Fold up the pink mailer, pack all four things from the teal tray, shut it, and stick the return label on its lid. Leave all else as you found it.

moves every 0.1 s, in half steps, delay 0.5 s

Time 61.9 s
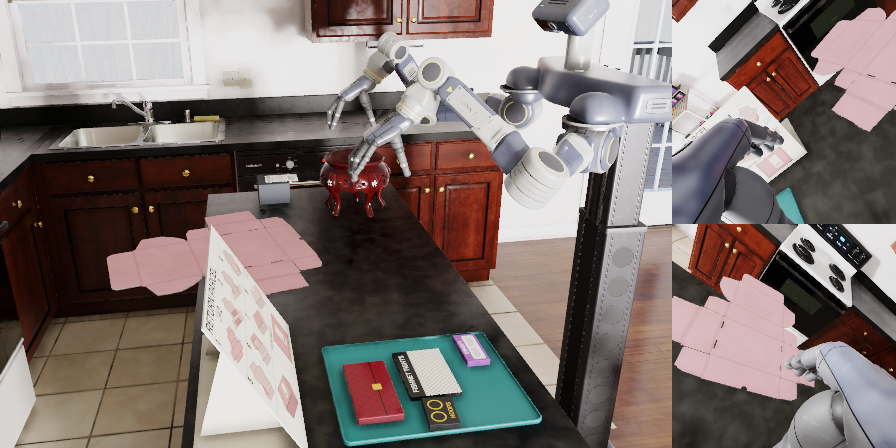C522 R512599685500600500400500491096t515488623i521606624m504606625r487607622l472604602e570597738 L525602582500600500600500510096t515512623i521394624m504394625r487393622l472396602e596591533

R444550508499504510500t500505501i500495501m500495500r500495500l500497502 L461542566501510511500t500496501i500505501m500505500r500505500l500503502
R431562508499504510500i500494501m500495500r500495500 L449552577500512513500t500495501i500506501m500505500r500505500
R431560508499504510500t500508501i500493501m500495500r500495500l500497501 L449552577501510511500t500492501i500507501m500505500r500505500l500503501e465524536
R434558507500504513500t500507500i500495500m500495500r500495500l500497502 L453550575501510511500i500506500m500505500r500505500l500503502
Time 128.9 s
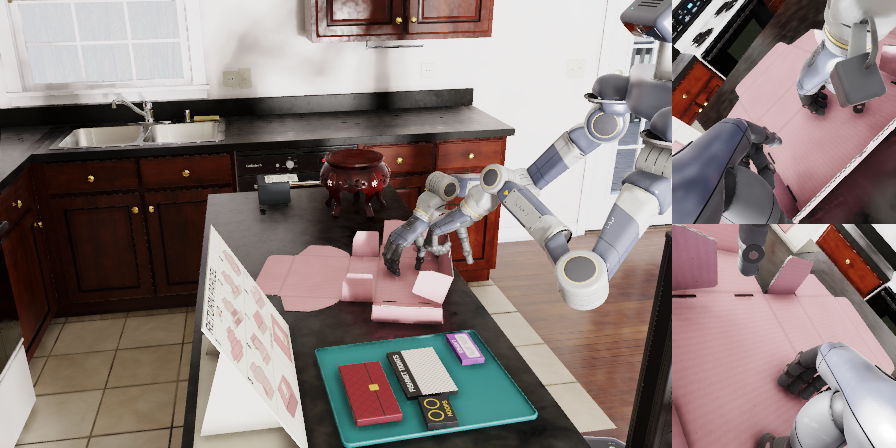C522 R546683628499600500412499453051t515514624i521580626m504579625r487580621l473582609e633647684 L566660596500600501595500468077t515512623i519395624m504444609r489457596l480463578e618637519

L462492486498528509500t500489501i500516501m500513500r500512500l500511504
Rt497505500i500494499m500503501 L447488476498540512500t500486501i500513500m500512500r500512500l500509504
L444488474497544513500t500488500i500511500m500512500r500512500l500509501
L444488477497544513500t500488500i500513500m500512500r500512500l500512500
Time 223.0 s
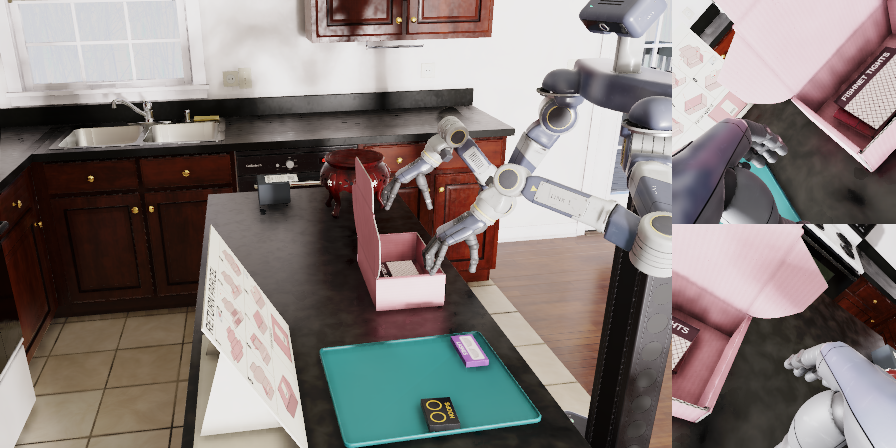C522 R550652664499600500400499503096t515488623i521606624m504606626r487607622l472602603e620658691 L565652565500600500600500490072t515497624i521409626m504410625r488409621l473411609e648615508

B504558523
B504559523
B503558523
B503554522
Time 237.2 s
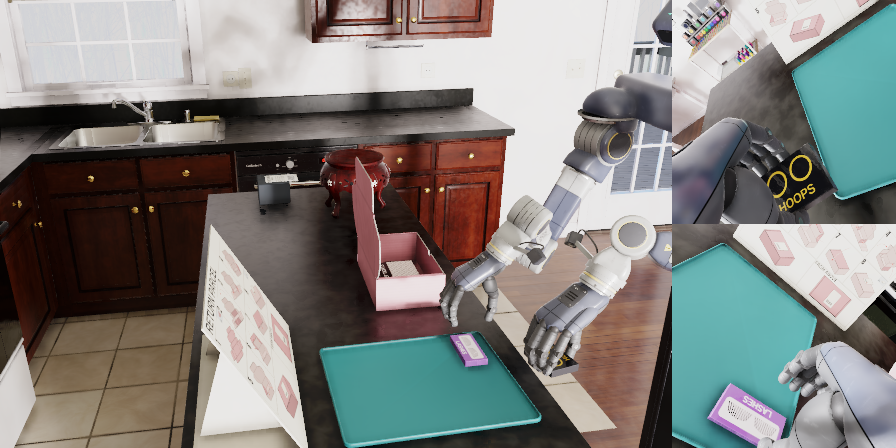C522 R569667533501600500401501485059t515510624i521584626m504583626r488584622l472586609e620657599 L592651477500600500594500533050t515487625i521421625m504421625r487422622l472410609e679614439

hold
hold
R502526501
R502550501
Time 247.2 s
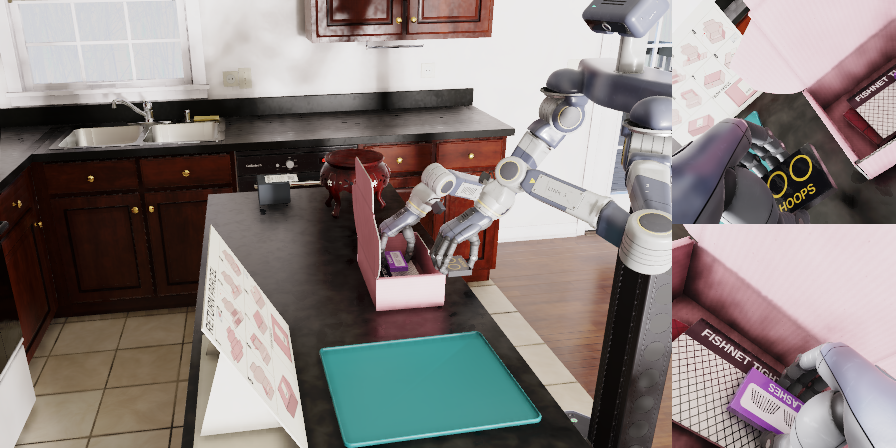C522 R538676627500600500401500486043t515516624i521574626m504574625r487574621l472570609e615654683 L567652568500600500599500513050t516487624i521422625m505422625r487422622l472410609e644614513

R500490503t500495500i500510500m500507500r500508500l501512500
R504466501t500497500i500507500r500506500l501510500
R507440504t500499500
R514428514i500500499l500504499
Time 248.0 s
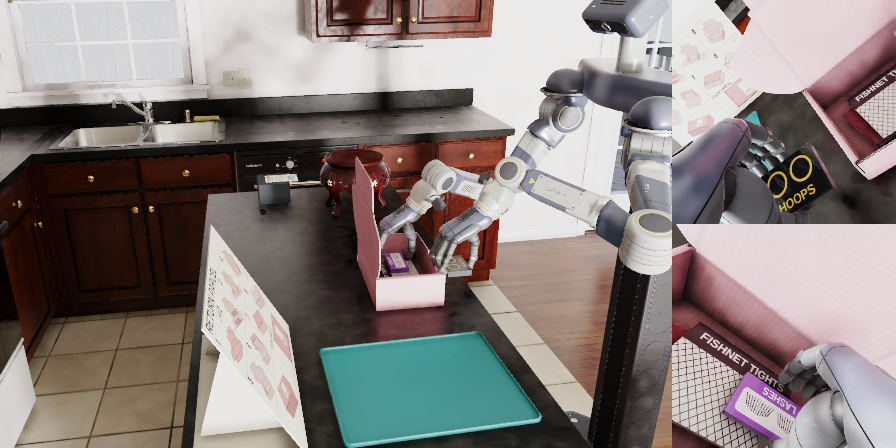C522 R539669627500600499401500486060t515509625i521584626m504583625r487584621l473584610e613653683 L566652568500600500599500513050t515487624i521422625m505422625r488422622l472410609e644614513

R522474599 L444502599e404486568
R521478593 L444510586e421494570
R522478580 L445526572e438506568
R518482557 L451546550500498503500e460516555
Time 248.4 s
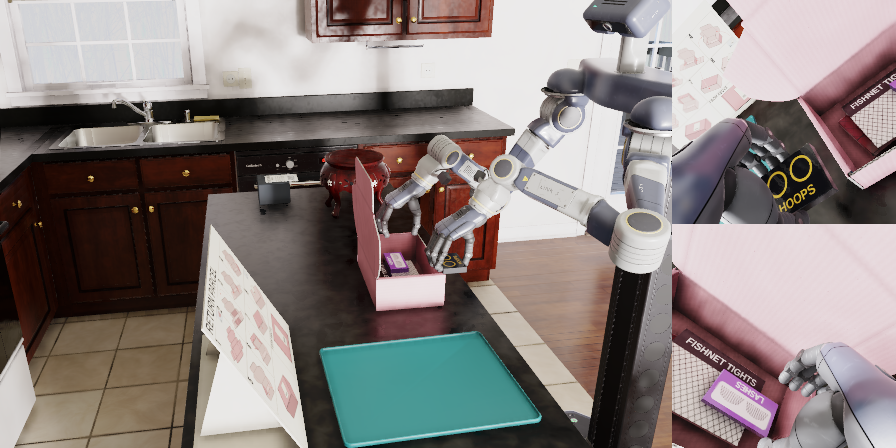C522 R542657635500600500401499486059t515510625i521584625m504584625r487584621l473587609e612652684 L563651574500600500599500513050t515487624i521422625m505422625r488422622l472410609e639614515

R510490535 L462562530e478522539
R504496517 L477566512
L492566504
L500554500t501488499m499504499r500502499
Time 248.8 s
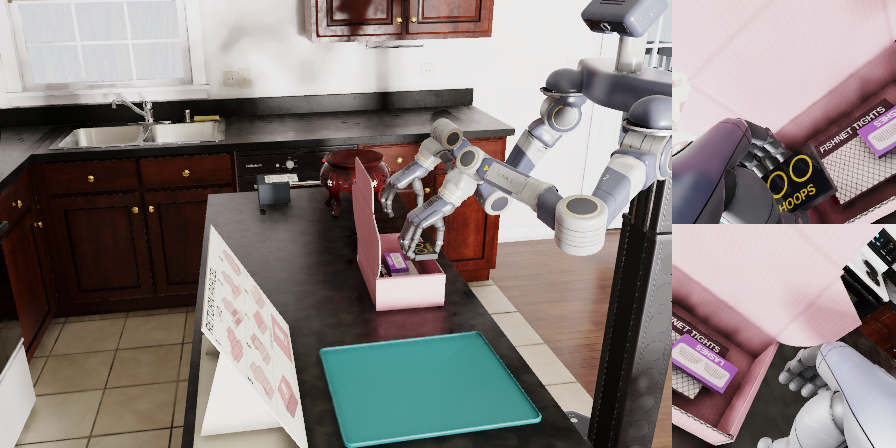C522 R547651658500600499401500486059t515510625i521584625m504584625r487584621l473587609e617655693 L548655597501600500599499514050t515487624i521422625m505422625r488422622l472410609e615613533

L503540500
L503526500500500500500
L503514500t500491499i500505499m500503499r500501500
L501506498t500497500i500502500m500501500
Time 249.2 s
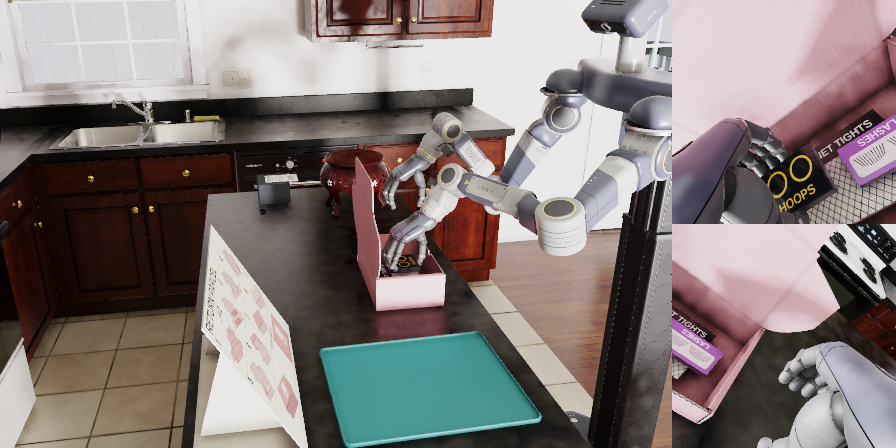C522 R548649663500600499401500486059t515510625i521584625m504584625r487584621l473587609e618655695 L542669601500600499599500514050t515487624i521422625m505422625r488422622l472410609e613619539

L501502498t500501500i500499500m500499500r500499500l500499500
Lt500502500i500498500m500498500r500497500l500498499
L503496500t500503500i500496500m500496500r500496500l500496499
L503494500t500504500i500496500m500495500r500495500l500495498
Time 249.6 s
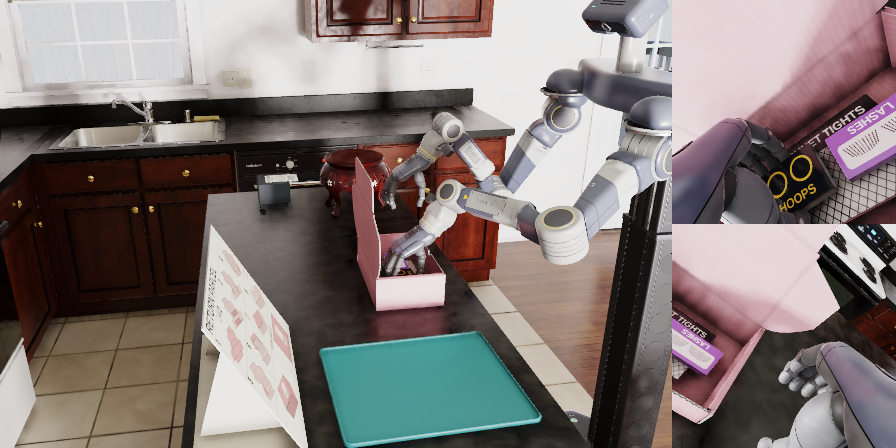C522 R548649662500600499401500486059t515510625i521584625m504584625r487584621l473587609e618655695 L542675601500600499599500514050t516487624i521422625m504422625r488422621l472410609e614622540

L503494500t499505500i500493500m500493500r500493500l500494498
Lt499503500i500495500r500494500l500498499
Ll500502501
Ll500504502
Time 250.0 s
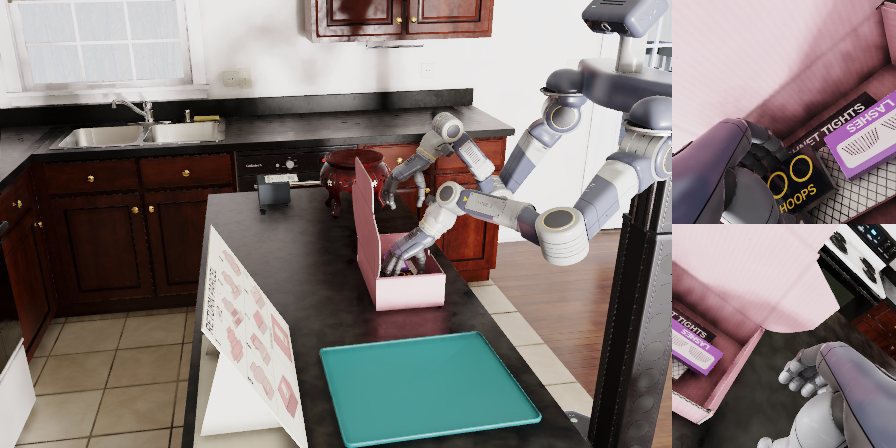C522 R548649662500600499401500486059t515510625i521584625m504584625r487584621l473587609e618655695 L542676601500600500599500514054t516489624i521420625m504420625r487421621l473410609e614623540

L502498501l500503501
Le497494500
hold
hold
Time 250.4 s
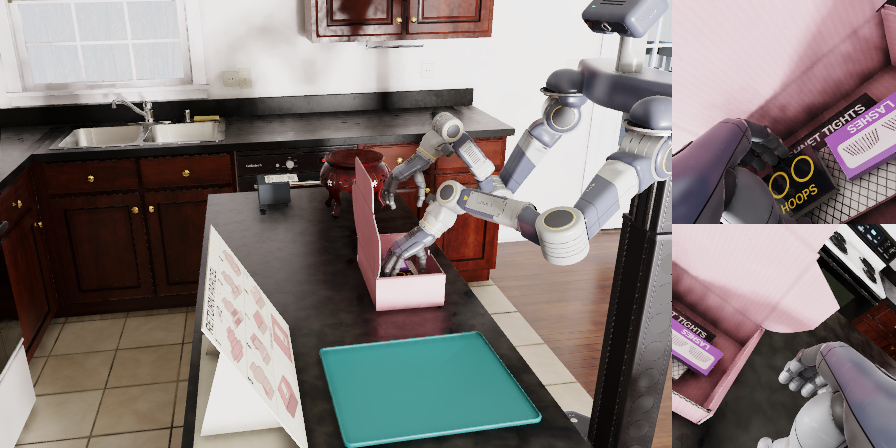C522 R548649662500600499401500486059t515510625i521584625m504584625r487584621l473587609e618655695 L542675601500600500599500514066t515494624i521413625m504413625r487413621l473408608e614623540

R503498497
hold
hold
R503500500
hold
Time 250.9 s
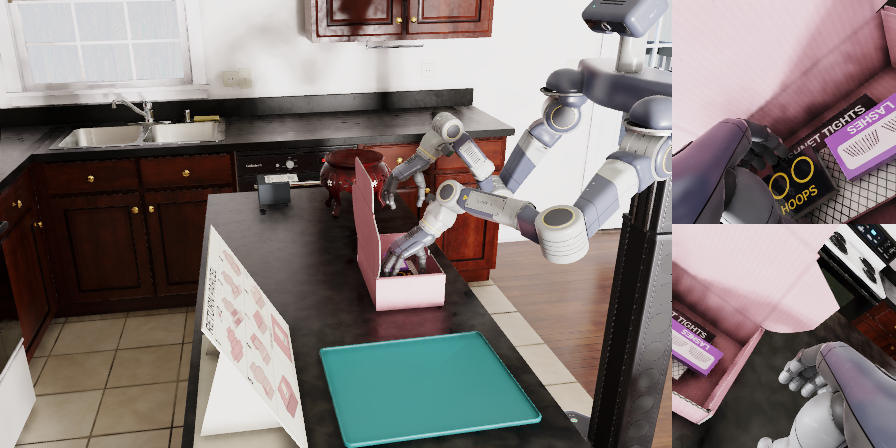C522 R548649662500600499401500486059t515510625i521584625m504584625r487584621l473587609e618655695 L542675601500600500599500514066t515494624i521413625m504413625r487412621l473410609e614622540

R489480507t500505500i500494501m500495501r500495500l500493500 L504480498
R465444517497500500500m500495501 L508446499
R451430522492502501500i500495500m500495500r500495500 L515424492e496466483
R453442518484506500500t500501500i500499500m500499500r500497500 L526420478e504462470
R457460514474508499500t500505499i500497499m500498499 L540430455e524474455
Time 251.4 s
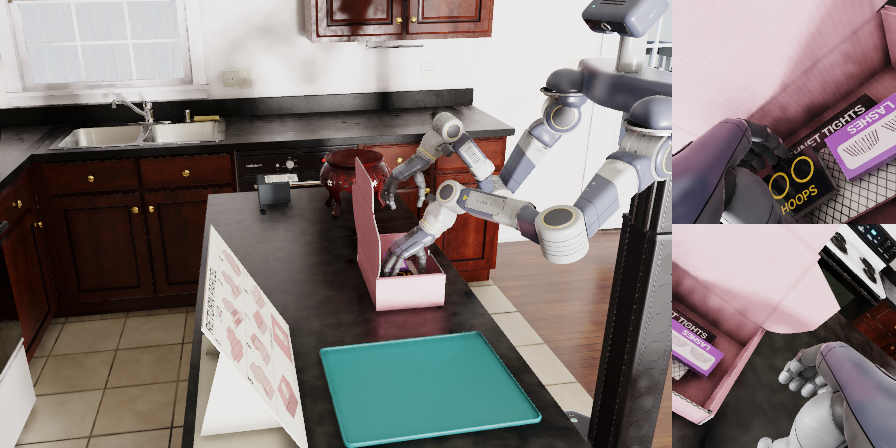C522 R548649662500600499401500486059t515510625i521584625m504584625r487584621l473587609e618655695 L542675601500600500599500514066t515494624i521413625m504413625r487413621l473410609e614622540

R463474511469510500500t500502500i500499500 L552444429e548484439
R467482509467510502500t500503500i500497500m500498500 L556458414e566490430
R466486506467510502500t500499500i500501500 L557468410e573490434
R465486507466512500500i500501500 L548476423
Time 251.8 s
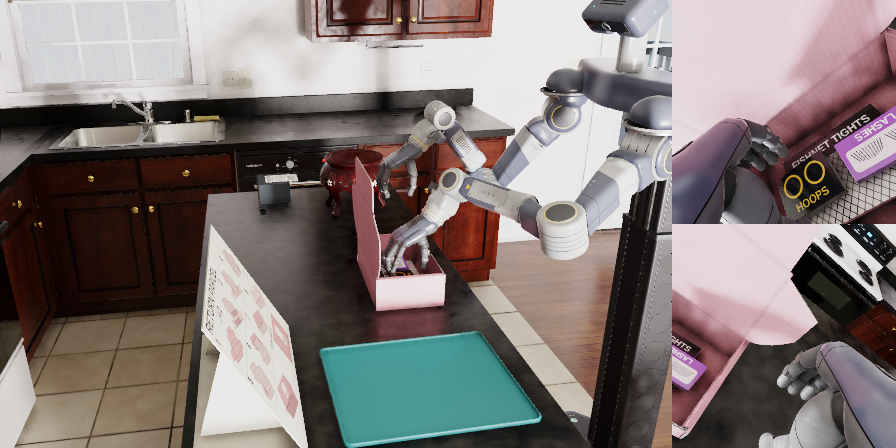C522 R540639665500600495401499487049t515514625i521578625m504579626r487579621l473580609e607646696 L544663599500600500599500514066t515494624i521413625m504413625r487412621l473410609e614616535

R465486507466512500500t500499500 L532482449
R464488509466512500500 L510468488500500503500t500492500i500505500m500508500r500506500l500506500
R464488509466512500500 L489438532498500509500t500489500m500510500
R465488510467510502500 L477416562496500515500t500496500i500505500m500505500r500505500l500505500e434450529
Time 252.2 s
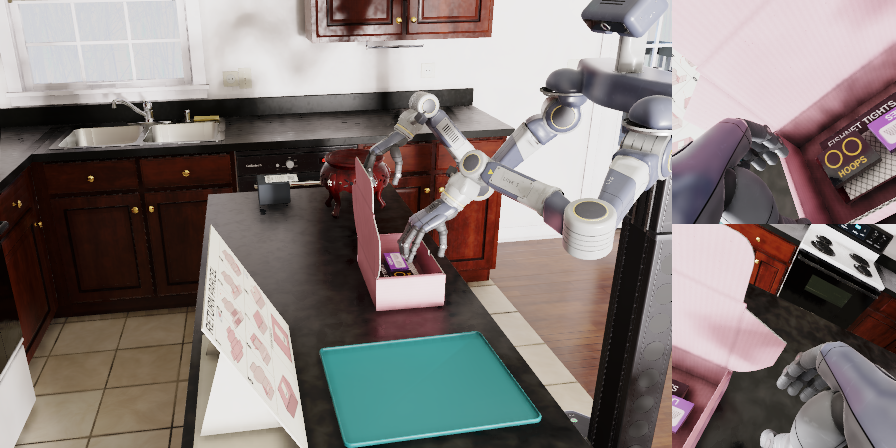C522 R531633667499596472400498495044t515517624i521576625m504577625r487577621l473580609e605644696 L555652584500600500599500514066t515494624i521413625m504413625r487412621l473410609e628613521

R468490510469510500500 L472410571496500517500t500497500i500505500m500504500r500505500l499505500
R476492506474508499500 L472408571499500517500t500497500i500505500r500505500
R486492504483506502500 L471410567498500514500t500498500i500501500m500501500l500503500
R493494502492504501500 L466412563498500514500t500494499i500503500m500502500e444444552
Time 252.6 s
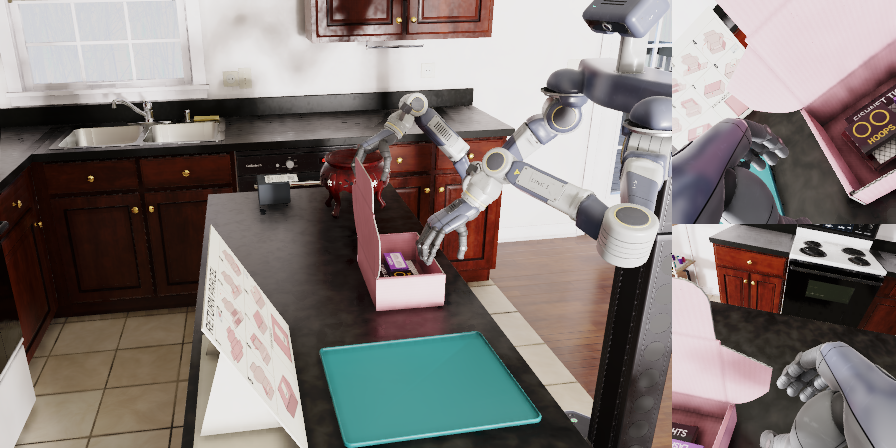C522 R523630667496585448400498504045t515516624i521577625m504576626r487577621l473580609e604644695 L560645575498600500599502514059t515490624i521416625m504417625r487416621l473414609e631610518

Re501496506 L457416561500500513500t500499500i500501500m500500501e449442559
L449422559499500510500t500495500i500504500m500502500e454452561
L440428554498500509500t500501500i500501500m500499500e459458565
L436442548498500506500e466466563
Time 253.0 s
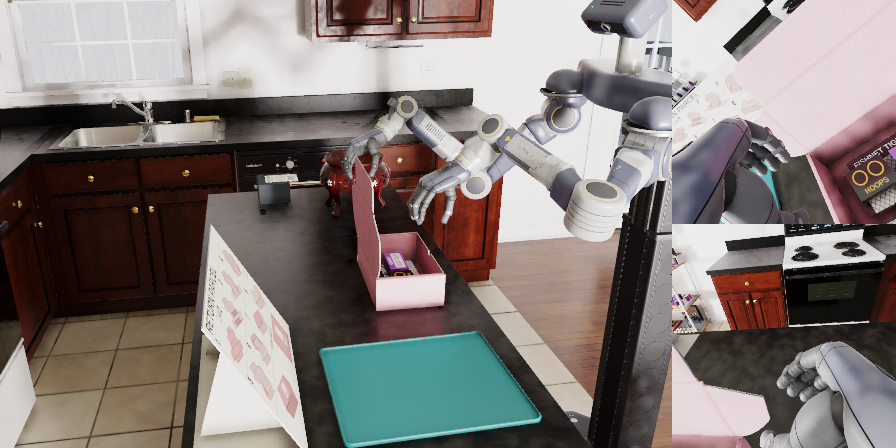C522 R516628668493573432401500510045t515516624i521577625m504576626r487577621l473580609e603643694 L553628589487599498598514514048t515485625i521421625m504422625r487421621l472420609e620602525

L434458539499500504500i500499500m500499500e472474562
L434478529e480484549
L439494520t500501500
L450500513500500503500
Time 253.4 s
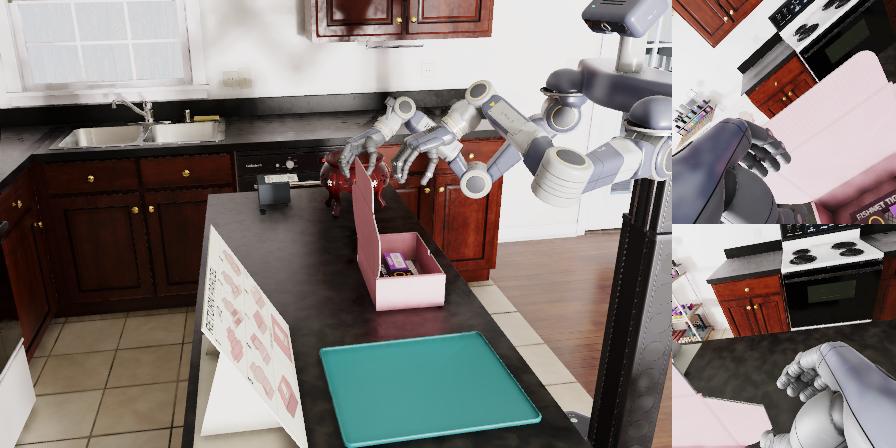C522 R515627668492571430401500512045t515516624i521577625m504576626r487577621l473580609e604643695 L541607604477597497596523514042t515481624i521424625m504424625r487423621l473420609e606587541

L465504507
L482502503
hold
hold
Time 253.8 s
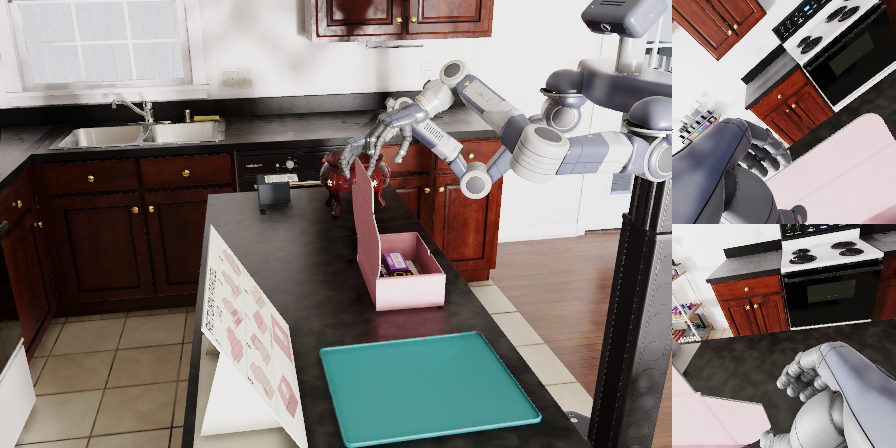C522 R515627668492571430401500512045t515516624i521577625m504576626r487577621l473580609e604643695 L528600612476597496596525514044t515483624i521424625m504423625r487423621l473420609e601583551

hold
hold
hold
L503500497
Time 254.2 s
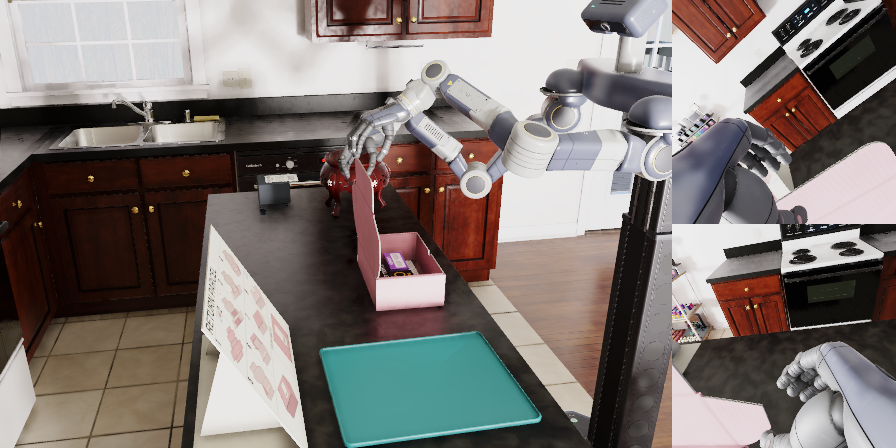C522 R515627668492571430401500512045t515516624i521577625m504576626r487577621l473580609e604643695 L519600614475597496596526514045t515483624i521423625m504423625r487423621l473420609e599583557

R503498497 L504500495
hold
L504498495
hold
hold
